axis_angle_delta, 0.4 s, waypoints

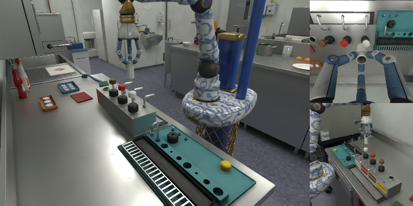R 471 -152 1234, 1 1 -100, 65 76 1, 25, tips 0 -19 146, 18 10 146, -18 10 147. Base. Camera 993 511 1429, -64 -63 -43, -70 72 -1

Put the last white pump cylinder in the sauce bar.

position: -2.3 -14.3 1.0; rotation: -0.97 0.11 -0.21 0.3; gripper: 1.0; thumb: 0.0 1.1 -0.5; index: -1.8 -0.9 -0.9; middle: 1.8 -0.8 -0.9
base: 0.0 0.0 0.0
